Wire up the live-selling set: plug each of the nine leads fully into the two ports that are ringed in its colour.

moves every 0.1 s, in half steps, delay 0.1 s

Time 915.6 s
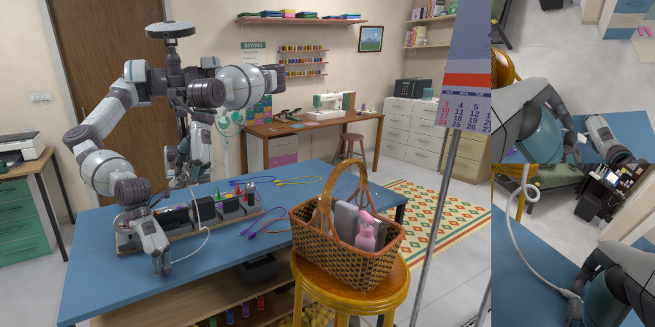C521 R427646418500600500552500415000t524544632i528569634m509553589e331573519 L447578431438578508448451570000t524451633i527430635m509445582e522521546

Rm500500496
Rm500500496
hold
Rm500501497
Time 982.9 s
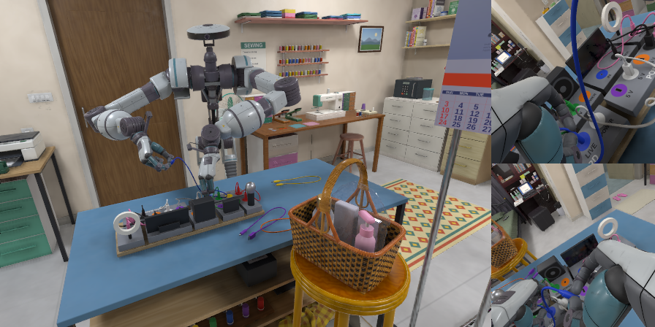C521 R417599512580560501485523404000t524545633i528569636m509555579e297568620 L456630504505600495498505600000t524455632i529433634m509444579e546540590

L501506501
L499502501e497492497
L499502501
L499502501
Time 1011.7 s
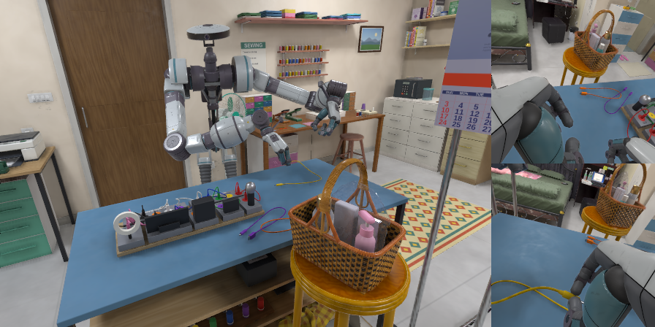C521 R542620561532594509525501403000t524544633i527569636m509555581e406602589 L575585562434575492465478591009t524463633i526421635m509446593e607570702

R564422482541494445500e511520520 L477522497
R557432483538496451500e517520520 L479522499
R548442486531498458500e520518520 L482518499
R535460493523498469500e517514517 L486512497
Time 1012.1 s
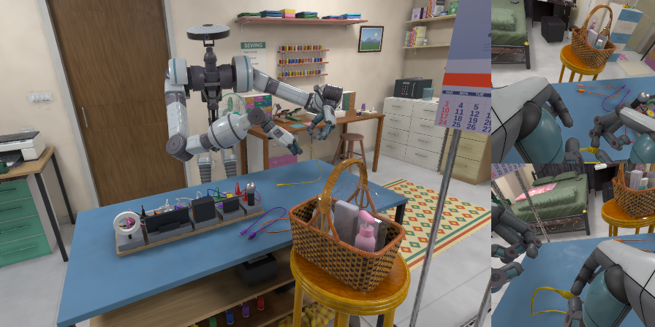C521 R556604559560572534532518407000t524545633i527569636m509555579e409605591 L570589562434575492465478591009t524463633i526421635m509446593e606572702

R523474494514500480500 L493508499
R511488497506500489500 L496504499
hold
L500500500
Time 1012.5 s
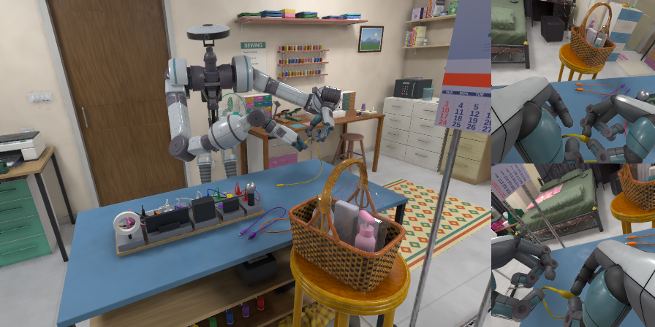C521 R560598558568561540535522409000t524545633i527569636m509555579e412606594 L568590561434575492465478591009t524463633i526421635m509446593e606574701

hold
hold
hold
L493504501499498499500
L484508501494494497500
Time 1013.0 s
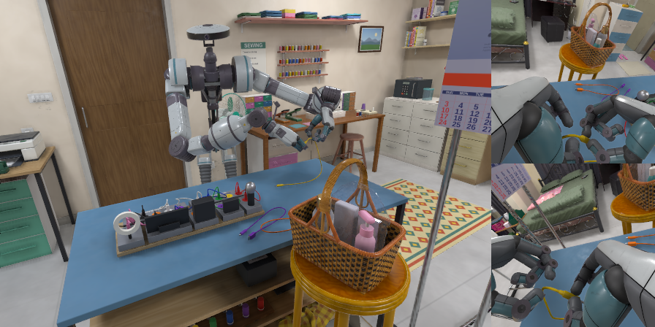C521 R560599558568561540535521409000t524545633i527569636m509555579e412607594 L568590561434575492465478591009t524463633i526421635m509446593e606574701

L482512501494494497500
L480514500494496497500
L484514499
L489514497
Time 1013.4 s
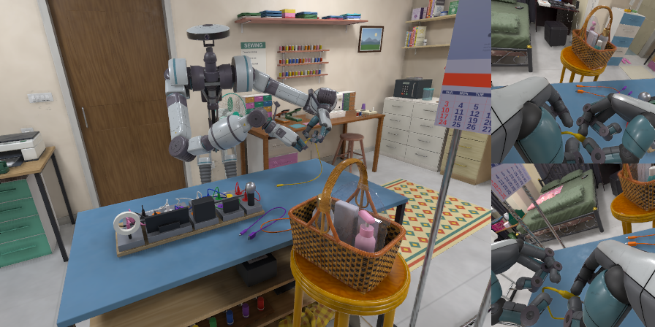C521 R560599559569561540535521409000t524545633i527569636m509555579e412607594 L565592561436576488462482591009t524463633i526421635m509446593e605575703

L496506499
hold
Lm499500501
hold
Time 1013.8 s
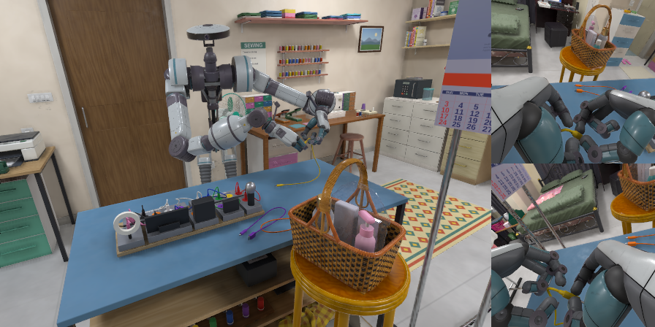C521 R560599558569561540535521409000t524545633i527569636m509555579e412607594 L564594561436576487461483591009t524463633i526421635m509446593e604576704

R500500500 Lm499499501
Lt500496500i500503500
Lt500495500i500504500
Li500505500m501500500
Li500505500
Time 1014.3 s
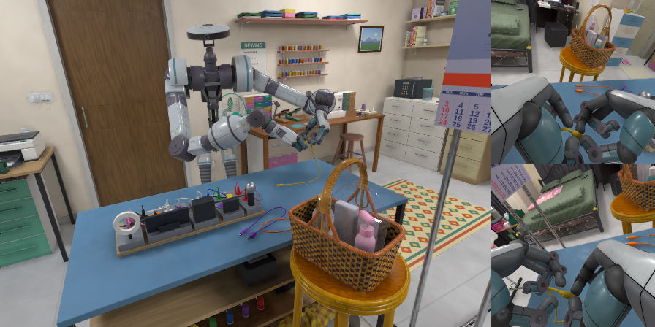C521 R560599558569561540535521409000t524545633i527569636m509555579e412607594 L564594561436576487461483591006t524460633i526423635m508445593e604576704

Lt500498500i500505500
Lt500498500i501505500
Lt500497500i501505500
Lt500497500i501505500
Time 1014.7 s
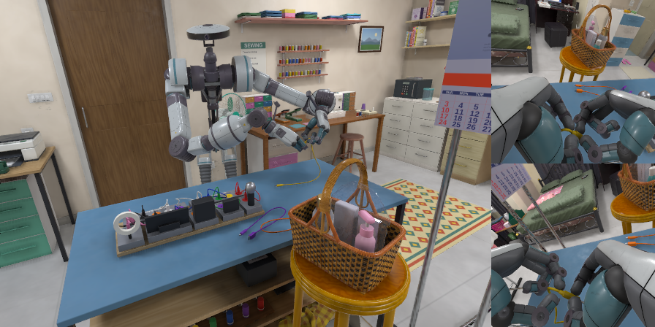C521 R560599558569561540535521409000t524545633i527569636m509555579e412607594 L564594561436576487461483591000t524457633i527428635m509445593e604576704

Lt500496500i499500500
Lt500496500i499499500
Lt500496500
Lt500496500
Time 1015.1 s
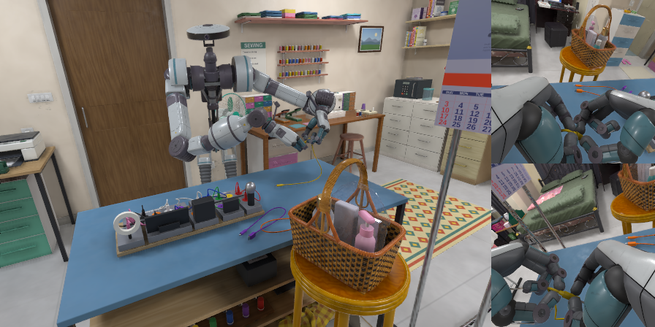C521 R560599558569561540535521409000t524544633i527569636m509555579e412607594 L564594561436576487461483591000t524453633i527430636m509445593e604576704

Lt500496500
Lt500496500
Lt500496500
Lt500496499i500501499
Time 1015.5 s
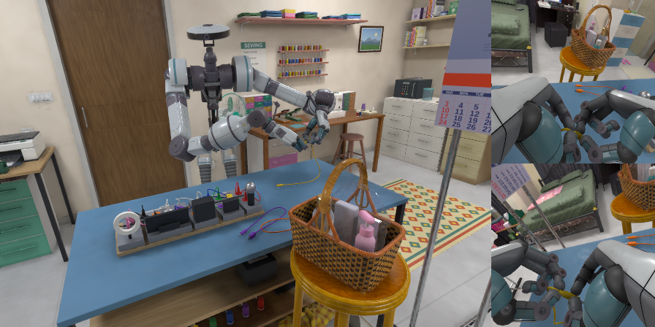C521 R560599558569561540535521409000t524544633i527569636m509555579e412607594 L564594561436576487461483591000t524450634i527429636m509445593e604576704

Lt501499499i501503499m500500499
Lt501497498i501506498m500500497
Lm500501496
Li501505498m500501496
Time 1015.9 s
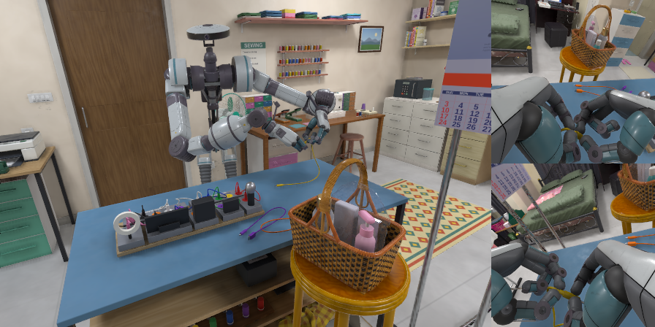C521 R560599558569561540535521409000t524544633i527569636m509555579e412607594 L564594561436576487461483591000t524450634i527429636m509445592e604576704

Lm500500496
Lm500500496
hold
Lm500500498
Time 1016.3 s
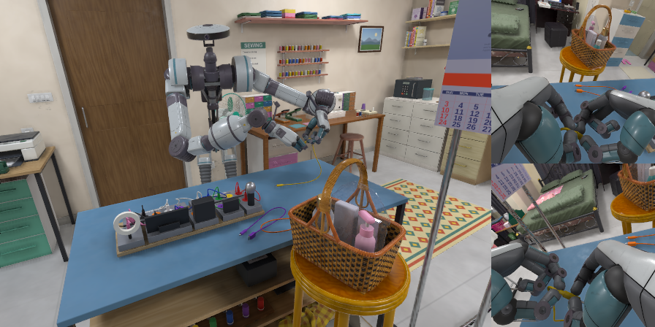C521 R560599558569561540535521409000t524544633i527569636m509555579e412607594 L564594561436576487461483591000t524450634i527429636m509446587e604576704

hold
hold
hold
hold
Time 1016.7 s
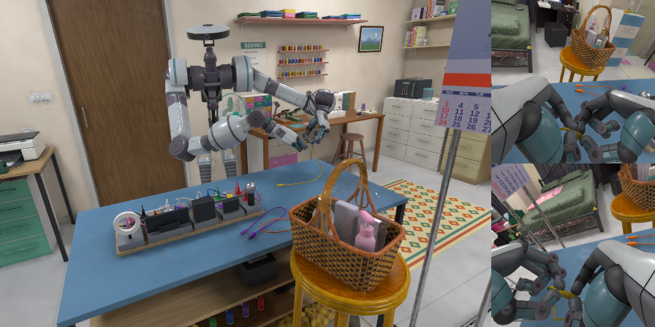C521 R560599558569561540535521409000t524544633i527569636m509555579e412607594 L564594561436576487461483591000t524450634i527429636m509446585e604576704

hold
hold
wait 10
Rt502506498m500501499
hold
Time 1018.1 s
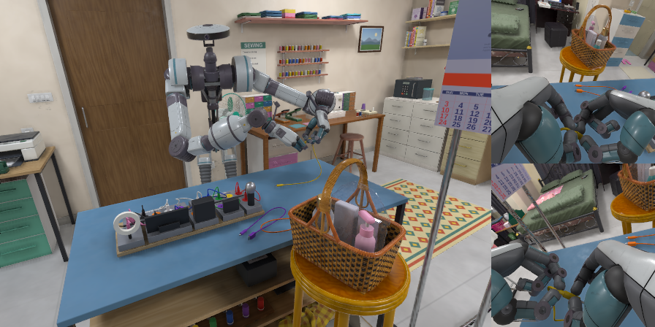C521 R560599558569561540535521409000t524544633i527569636m509555579e412607594 L564594561436576487461483591000t524450634i527429636m509446585e604576704

hold
hold
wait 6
Rt501503499i501496498
Rt499500500i500499500
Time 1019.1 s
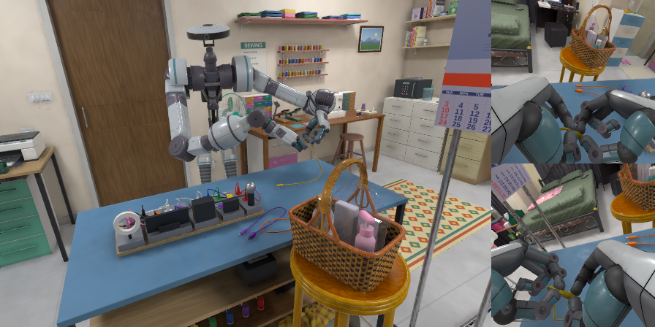C521 R560599558569561540535521409000t524544633i527569636m509556578e411607594 L564594561436576487461483591000t524450634i527429636m509446585e604576704

Rt500499500i500501500
Rt500499500
Rt501499500i500502500
Rt501498500i500502500
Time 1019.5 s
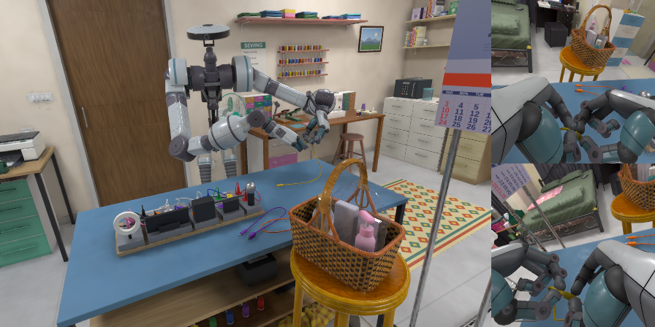C521 R560599558569561540535521409000t524543633i527569636m509556578e412607594 L564594561436576487461483591000t524450634i527429636m509446585e604576704

Rt500495500i499505500m500500501
Rt500493500i499509499m500499506
Rt500495500m500499507
Rt500498500m500500507
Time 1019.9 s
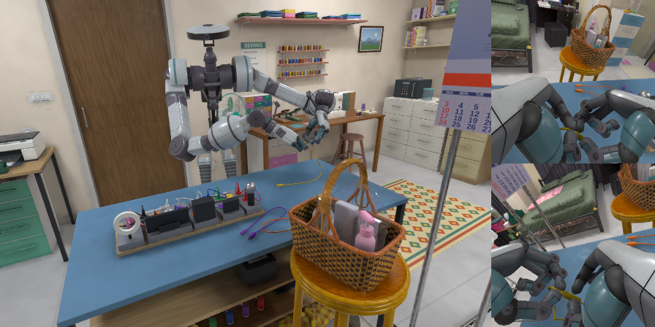C521 R560599558569561540535521409006t524539633i527575636m509556580e412607594 L564594561436576487461483591000t524450634i527429636m509446585e604576704

Ri500501500m500500507
Rt500501500m500499506
Rm499499505
hold
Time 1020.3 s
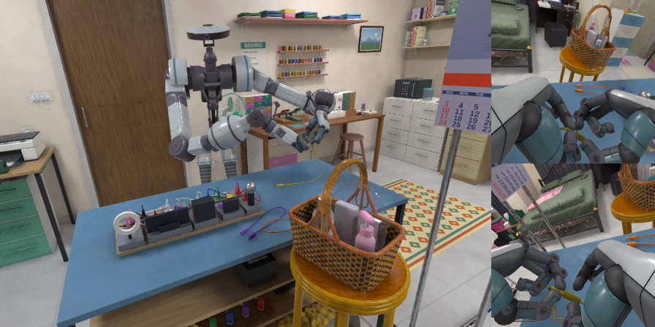C521 R560599558569561540535521409009t524537633i526579635m509555590e412607594 L564594561436576487461483591000t524450634i527429636m509446585e604576704

R492500497m500500502
R477498491
R458506486500500503500
R441522483499500504500
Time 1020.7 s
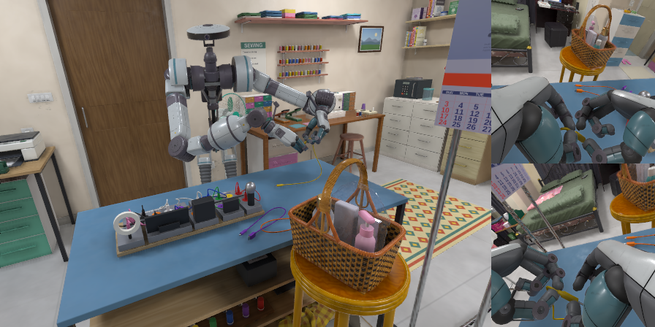C521 R559599558568561540535521409009t524538633i526579635m509554593e410607594 L564594561436576487461483591000t524450634i527429636m509446585e604576704

R435540489491500517500
R443550497479500535500
R455550506470500549500e489460463
R462558510469502557500e504454459
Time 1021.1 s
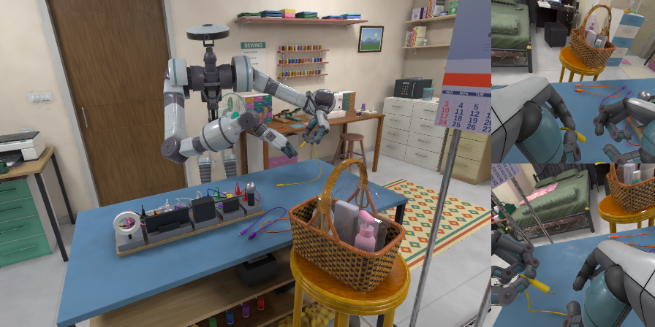C521 R546606555561571535532519407009t524538633i526579635m509554593e401607592 L564594561436576487461483591000t524450634i527429636m509446585e604576704

R465560510470502558500
R463562508470502558500
R463562508469500557500
R465566510469500557500
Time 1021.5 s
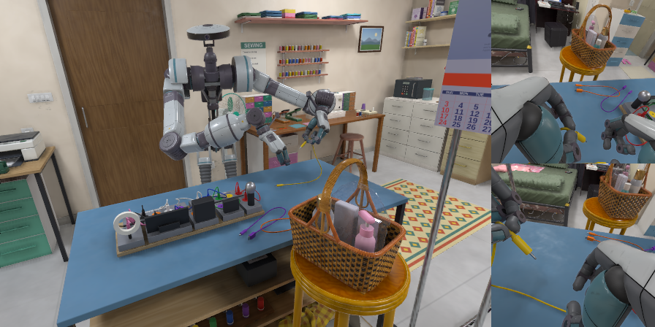C521 R537619556530594517525510404009t524538633i526579635m509554593e403599586 L564594561436576487461483591000t524450634i527429636m509446585e604576704

R469572508476502547500e528478489
R473576507487502527500e504500501 L500500500
R480568503e487514510
R487552501
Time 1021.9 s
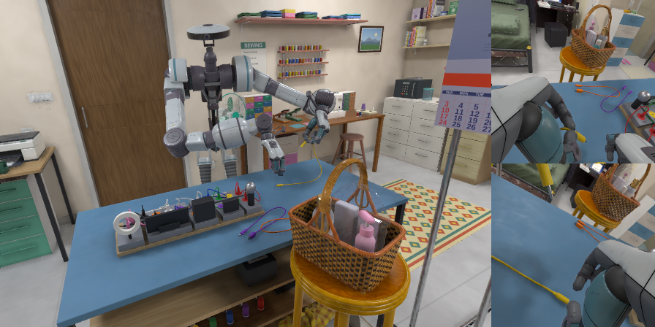C521 R529633557501600501522500402009t524538633i526579635m509554593e407596584 L564594561436576487461483591000t524450634i527429636m509446585e604576704

R496526499
R500514500
hold
hold
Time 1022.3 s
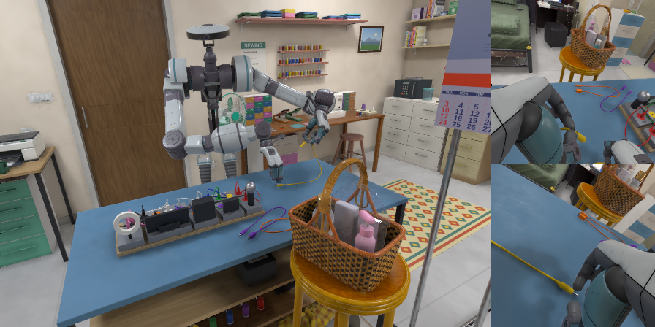C521 R527640557500600501522501402009t524538633i526579635m509554593e406599586 L564594561436576487461483591000t524450634i527429636m509446585e604576704

hold
hold
hold
hold
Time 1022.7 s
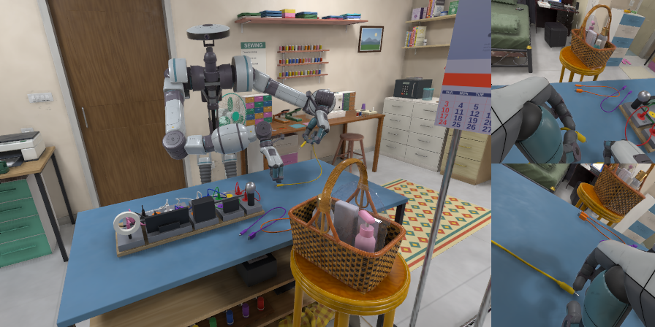C521 R528640557500600501522501402009t524538633i526579635m509554593e406599586 L564594561436576487461483591000t524450634i527429636m509446585e604576704

R503500497
R504502493
R504502490
R504504490499502499500
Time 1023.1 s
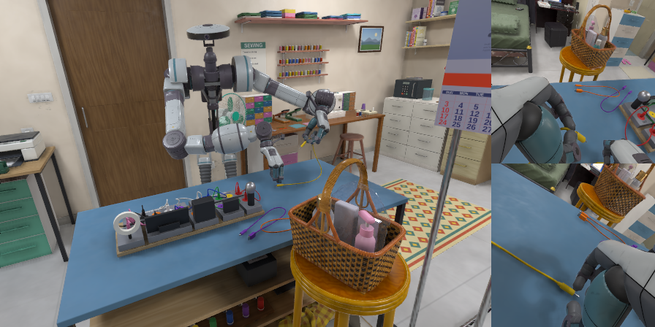C521 R528641556500600501522501402009t524538633i526579635m509554593e406599586 L564594561436576487461483591000t524450634i527429636m509446585e604576704

R504504490
R504504490500502500500
R504502490500502500500
R506502492
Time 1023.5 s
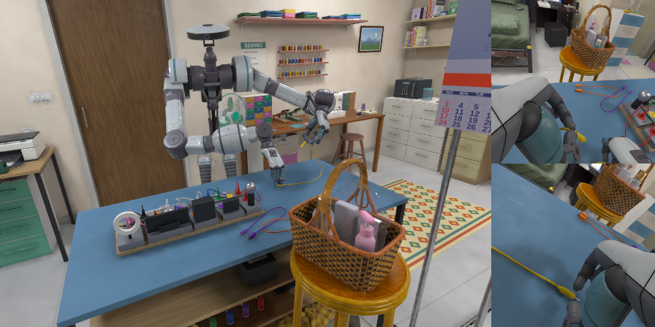C521 R529641554500600500521500402009t524538633i526579635m509554593e407599586 L564594561436576487461483591000t524450634i527429636m509446585e604576704

R504506493
R503508492499502501500
R501510493
R501510496
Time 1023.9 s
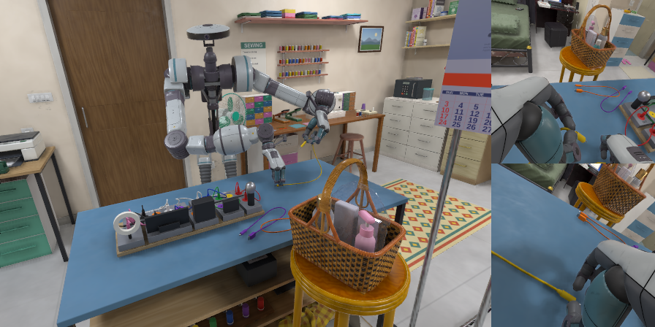C521 R530642552500600500520500402009t524538633i526579635m509554593e408598586 L564594561436576487461483591000t524450634i527429636m509446585e604576704

R500510500
R500510500
R500512500
R500512500
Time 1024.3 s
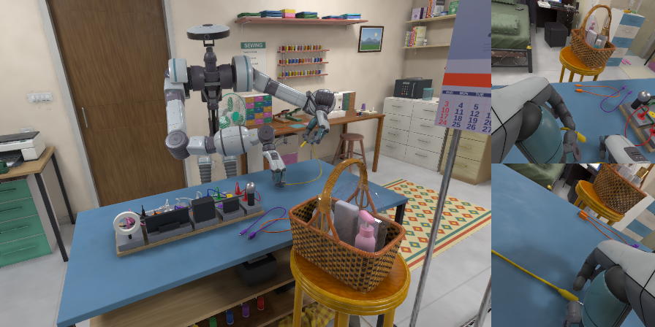C521 R530644552500600500520500402009t524538633i526579635m509554593e409599587 L564594561436576487461483591000t524450634i527429636m509446585e604576704

R500512500
R500510500e496500499
R500508500e497498497
R500500500e501502501
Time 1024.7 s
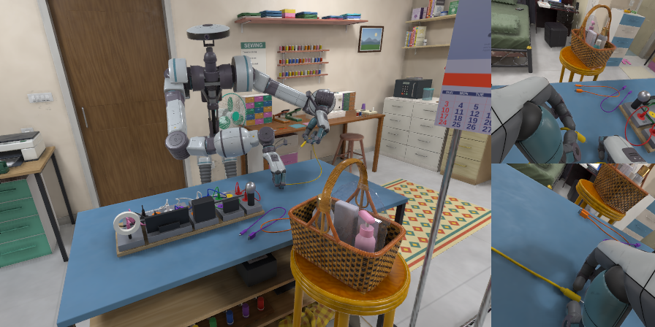C521 R530646552500600500520500402008t524538633i526578635m509554593e408600587 L564594561436576487461483591000t524450634i527429636m509446585e604576704

hold
hold
hold
Ri499501501
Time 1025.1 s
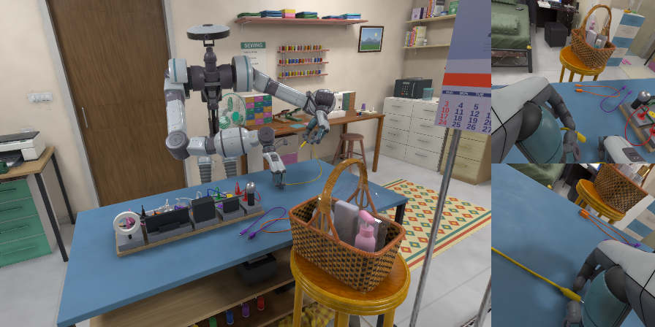C521 R530646552500600500520500402008t524538633i526579635m509554593e409600587 L564594561436576487461483591000t524450634i527429636m509446585e604576704

hold
hold
Rt500502500i500499501
Rt500505500i501495500
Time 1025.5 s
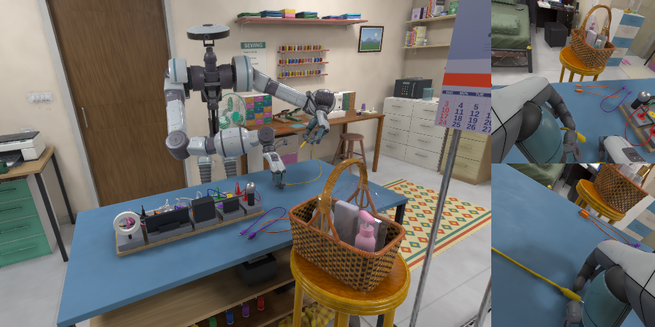C521 R530646552500600500520500402008t524538633i526579635m509554593e409600587 L564594561436576487461483591000t524450634i527429636m509446585e604576704

hold
R499502501i501495500
Rt500503500i500496500
Ri500496501
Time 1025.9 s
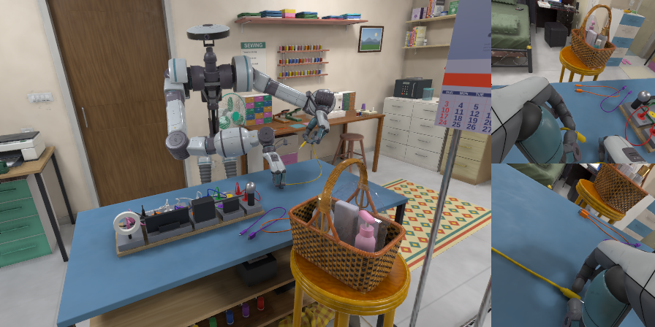C521 R530646552500600500520500402001t524542633i527574635m509554593e409600587 L564594561436576487461483591000t524450634i527429636m509446585e604576704

Rt500503500i500496501
Rt500499500i500499500
Rt500501498i500499498m500500498
Rt500502498i500498498m500499496
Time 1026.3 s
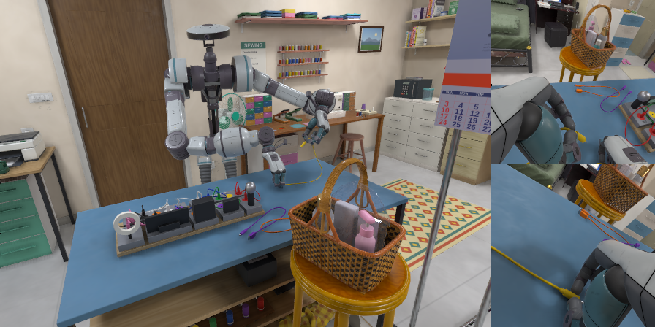C521 R530646552500600500520500402000t524544634i527570636m509554593e408600587 L564594561436576487461483591000t524450634i527429636m509446585e604576704

R500502500t500504498i500497499
R500502500m500500496
Rm500500496
R500504500m500500496
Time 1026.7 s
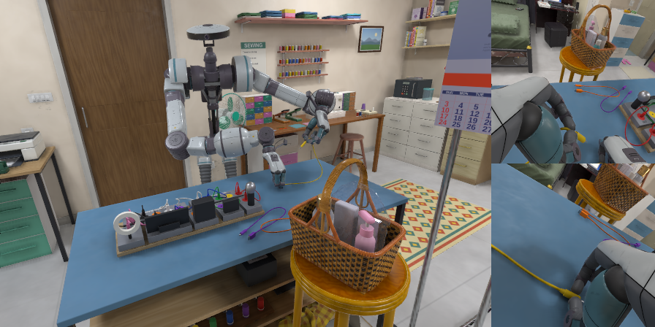C521 R530646552500600500520500402000t524544632i527570635m509554589e408600587 L564594561436576487461483591000t524450634i527429636m509446585e604576704

Rm500500496
Rm500500496
hold
Rt501503499m500501498
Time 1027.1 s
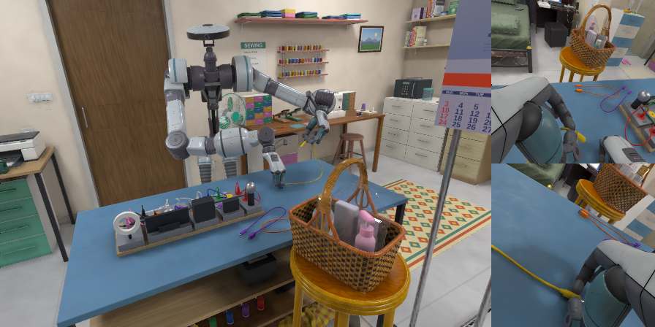C521 R530646552500600500520500402000t524544633i527570635m509554583e408600587 L564594561436576487461483591000t524450634i527429636m509446585e604576704

hold
hold
hold
R500502500
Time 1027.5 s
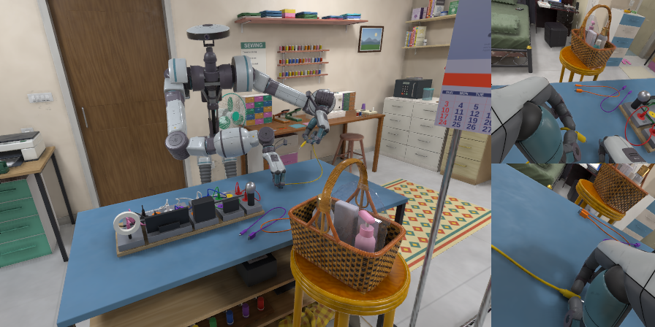C521 R530646552500600500520500402000t524544633i527570635m509555581e408600587 L564594561436576487461483591000t524450634i527429636m509446585e604576704

hold
hold
hold
hold
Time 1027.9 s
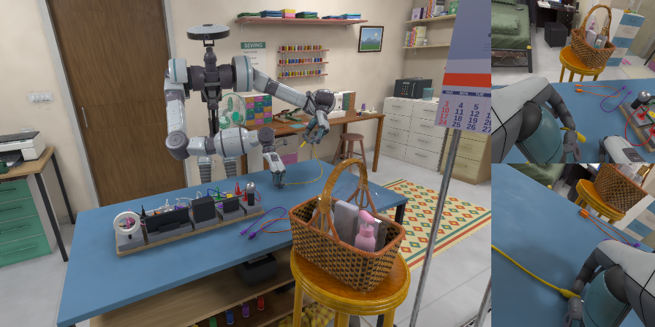C521 R530646552500600500520500402000t524544633i527570635m509555581e408600587 L564594561436576487461483591000t524450634i527429636m509446585e604576704

hold
hold
hold
R500486500t501504499i501497499m500500499 L486496489500504497500
